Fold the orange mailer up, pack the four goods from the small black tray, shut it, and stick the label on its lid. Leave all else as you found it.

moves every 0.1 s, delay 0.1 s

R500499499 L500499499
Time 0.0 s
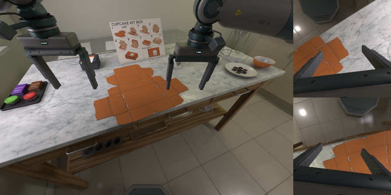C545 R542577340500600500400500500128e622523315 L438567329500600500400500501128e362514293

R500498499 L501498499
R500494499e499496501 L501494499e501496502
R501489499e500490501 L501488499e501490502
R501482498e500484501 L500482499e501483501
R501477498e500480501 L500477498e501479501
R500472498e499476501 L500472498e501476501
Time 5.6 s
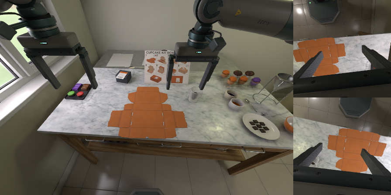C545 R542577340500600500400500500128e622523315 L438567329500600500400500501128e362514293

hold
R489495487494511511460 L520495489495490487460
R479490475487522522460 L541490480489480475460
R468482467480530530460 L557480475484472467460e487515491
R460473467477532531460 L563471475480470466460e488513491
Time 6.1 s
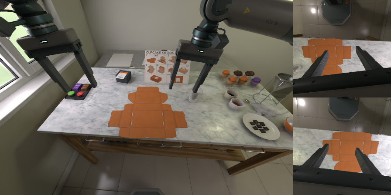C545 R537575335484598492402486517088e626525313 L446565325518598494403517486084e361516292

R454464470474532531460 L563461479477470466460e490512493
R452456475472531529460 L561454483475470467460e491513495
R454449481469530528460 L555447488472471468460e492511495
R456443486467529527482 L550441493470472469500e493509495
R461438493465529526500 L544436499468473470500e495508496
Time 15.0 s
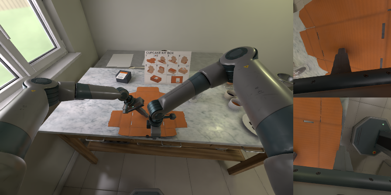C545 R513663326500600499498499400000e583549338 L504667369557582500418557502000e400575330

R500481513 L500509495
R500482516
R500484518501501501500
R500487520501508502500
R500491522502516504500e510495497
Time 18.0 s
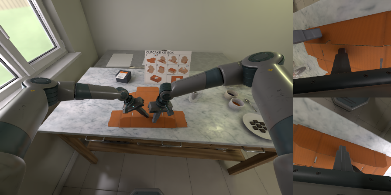C545 R514657350481598501404481480000e600551333 L504667369557582500418557502000e399574330

R516492463491516504500e528499488
R523499465487512506500
R533507469485509508500
R539511474486506510500
R545515481488504511500
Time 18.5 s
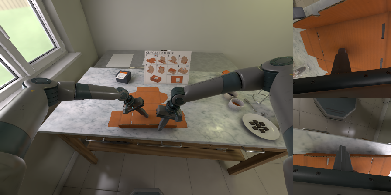C545 R523656335472596490404473504000e613552326 L504668369557582500418557502000e399574330

R546517489491502511500
R541521499495501508500
R534521510497501505500e521517481
R525512523
R519500534
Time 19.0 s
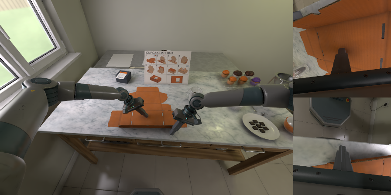C545 R541665334460590481408461510000e633563312 L503667369557583500418556502000e399574330

R509492539
R499490540
R484490538
R473491534e468501525
R466493525e468499524
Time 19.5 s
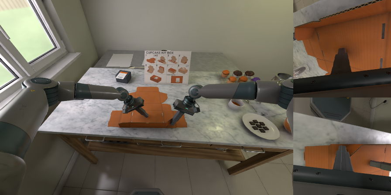C545 R542662351460589480409461511000e630564315 L503667369557582500418557502000e399574330

R464495515501500500500e470500521
R465498504e474502517
R468500497e479502513
R473503490e482501511
R477504486
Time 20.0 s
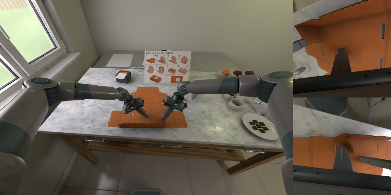C545 R527661355460590481408461510000e618563323 L503668369557582500418557502000e399574330

R482504483
R486503483
R492502487
hold
hold
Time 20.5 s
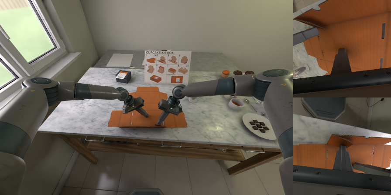C545 R520662349460590481408461510000e614563325 L504667369557582500418557502000e399574330

hold
R500500499
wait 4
R500501500
hold
hold
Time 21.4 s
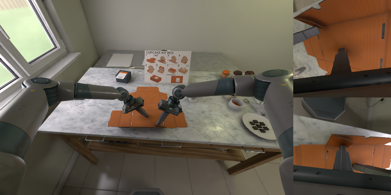C545 R520662349460590481409461510000e614563325 L504667369557582500418557502000e399574330

hold
R515496514
R530493528
R545493533502500497500
R551496529504499493500e510490495
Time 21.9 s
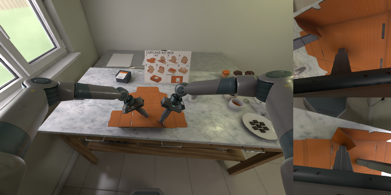C545 R527661355460590481408461510000e616563324 L504667369557582500418557502000e399574330

R547499528506498487500
R540501531508498483500
R533502535510498481500
R532502537511498480500
R530503540510498480500
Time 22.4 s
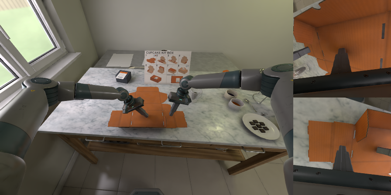C545 R546662369480597490402480505000e617557324 L504667369557582500418557502000e399574330

R528504543509498482500e469492516
R519508544506499488500e468501516
R510511542
R502513529502500497500
R498514514
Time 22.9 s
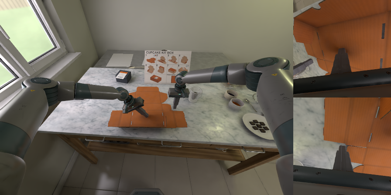C545 R555665387499600499400499502000e605555330 L504667368557582500418557502000e399574330

R497511503
R497508500
R495504500
R492502500
R493500500
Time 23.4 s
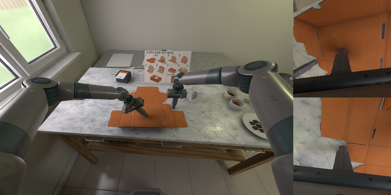C545 R553669389500600500400500502000e601559332 L504667368557582500418557502000e399574330

R496499499
R497495499
R497491499
R496487499
R495484499
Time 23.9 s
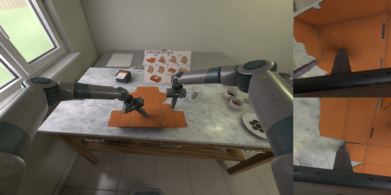C545 R552667389501600500400501502000e600558332 L503667368557582500418557502000e399574330

R493482499
R491481499
R489482499
R487484499e492492503
R485485499e490493504
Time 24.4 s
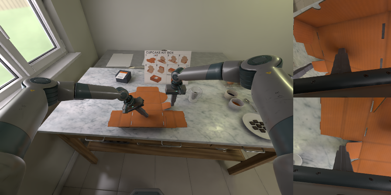C545 R550660389501600500400501502000e600554332 L503667368557582500418557502000e399574330

R482486499e490493503
R479489499e486496505
R477493499
R472499499
R470502500
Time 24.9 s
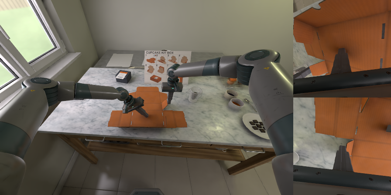C545 R542655389501600500400501502000e596550334 L503667369557582500418557502000e399574330

R468503500
R469505500
R471509500
R473515500e473514506
R478518500e475514505
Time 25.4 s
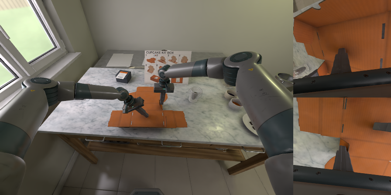C545 R529657390500600500400501502000e586553337 L504667368557582500418557502000e399574330

R484519499
R490518499
R494516499
R497510499
hold
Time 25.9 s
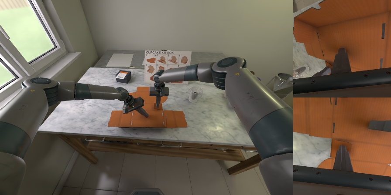C545 R523665390500600500400500502000e579558338 L504667368557582500418557502000e399574330

hold
hold
hold
R500500500
R502497500
R513484499
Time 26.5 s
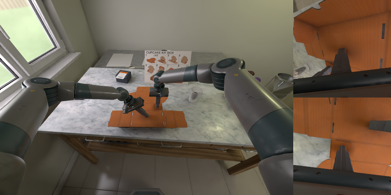C545 R523666390500600500400500502000e579559338 L504667368557582500418557502000e399574330

R527470500
R541471503e532482494
R547482510e528491493
R536495526e506507498 Le505506501
R518502540e481520504
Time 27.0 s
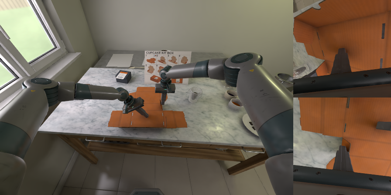C545 R534658391500600500400500502000e589554336 L504668368557582500418557502000e399575330

R494504537e464522507
R480504523e463517506
R480501506e476509504
R489499494e492499501
R498492487503500500500e510490499
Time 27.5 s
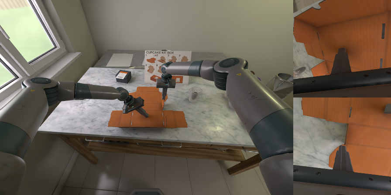C545 R535659403500600499400500502000e580559338 L504667368557582500418557502000e400574330

R500485483505500500500e519480497
R500481477506500500500e525474494
R499480471507500500500
R500484466507500500500
R500490462506500500500
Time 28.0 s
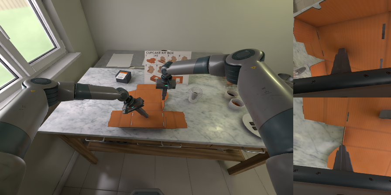C545 R534652397501600509400500502000e588549336 L504668368557582500418557502000e399574330

R500497460505500500500
R500502460503500500500
R500508463501500500500e509494496
R501512467
R501515470
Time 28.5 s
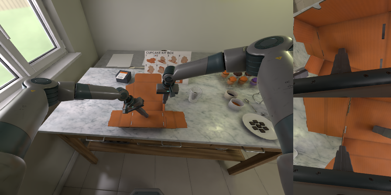C545 R533647383501598519400500502000e597539333 L504667369557582500418557502000e399575330

R501515472
R501515475
R501514478e505513500
R501515484e506517500
R500515491e504520501
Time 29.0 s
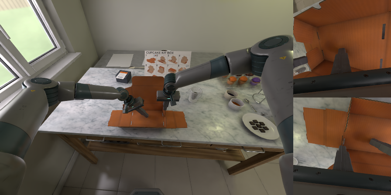C545 R533651371501598518400500502000e600540332 L504667369557582500418557502000e399574331

R501512497e503517501
hold
hold
hold
L500501498
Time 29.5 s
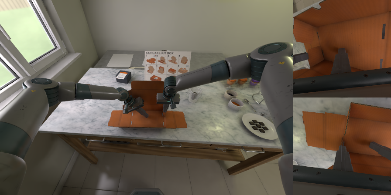C545 R533653370501598519400500502000e602544332 L504668369557582500418557502000e400575331

R501510498 L498493499
L486487501
L471484504499500500500
L456487507500500498500
L446494508
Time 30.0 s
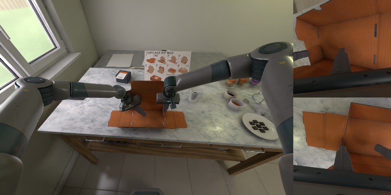C545 R533653369500598519400500502000e602543331 L497664369556583499417556501000e395573329

L442499509500500497500
L441500509e466507476
L441501509500500498500e469505477
L441500509500500498500e472504478
L441501509500500498500
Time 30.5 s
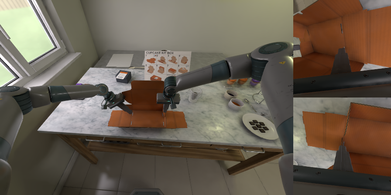C545 R533653369501598519400500502000e602543332 L472663374559581500419559501000e379575318

L443500512500500498500
L455501525
L472502537499500499500
L496501541
L517501534500500500500e535506526
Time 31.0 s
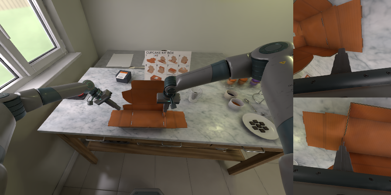C545 R533652369501598519400501502000e602543332 L452663384562579499421562501000e374578313

L533500521
L538499506
L526500487
L509500472
L501501464e477494485
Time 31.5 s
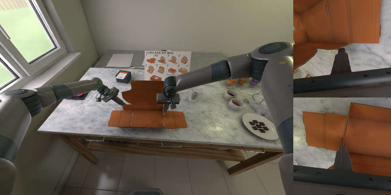C545 R533653369501598519400500502000e602543331 L463664386561579499421561501000e381580318

L503501463501500500500
L512501466505500503500
L518501471510500506500
L526500477514499507500
L530499482516499507500
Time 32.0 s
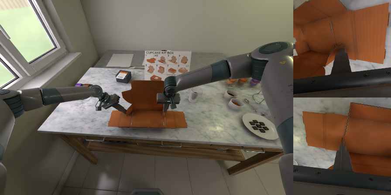C545 R533653369501598519400500502000e602543332 L467664374557582507418557506000e374575314

L532499489515500506500
L532498494513500505500e519489517
L533500501508500503500e522495518
L535500508
L531500517
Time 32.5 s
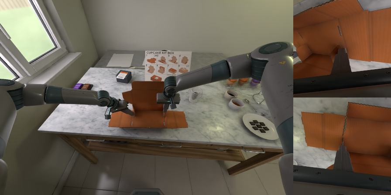C545 R533653369501598519400500502000e602543332 L479664371551583524414548515000e378568319

L524499522
L515499517
L508499509
hold
hold
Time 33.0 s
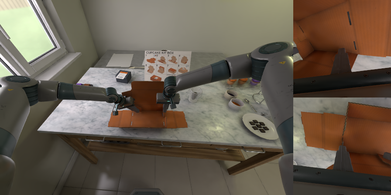C545 R533653369500598519400500502000e602543331 L487664377551583523414548515000e387568325

hold
hold
hold
L501501501
hold
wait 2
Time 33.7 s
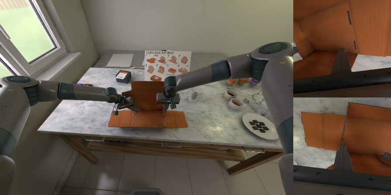C545 R533653369500598519400500502000e602543332 L487664378551583523414548515000e387569325

L485501485
L468501470500500501500
L453501466496500502500e461490474
L449499471490500502500e468483478
L453499476484500504500
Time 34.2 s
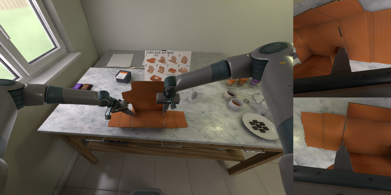C545 R533652369500598519400500502000e602543332 L475664369549584522413547514000e378568319

L461498475480500505500
L467498473478500505500
L469497473477500505500
L469496473476500505500
L470495471478501505500
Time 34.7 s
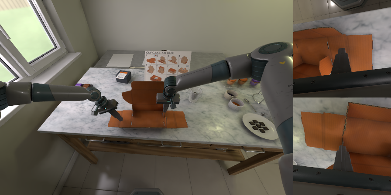C545 R533653369500598519400500502000e602544332 L458664358543590496410543500000e371563314

L474496461484501504500e490496491
L481499449e480494481
L495501442497500501500e479495479
L510502445e486496486
L525504464
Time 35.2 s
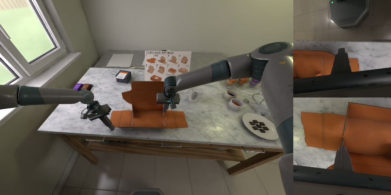C545 R533653369500598519400500502000e602544332 L449663338540590480408539493000e365561308

L535507485
L542509500
L540508506
L522503515
L501497524
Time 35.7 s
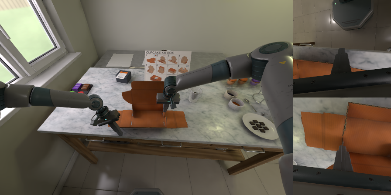C545 R533652369500598519400500502000e602543332 L464666333539590479408539493000e371563314

L490493528e502497502
L491492529
L498491532
L507491536
L518491536
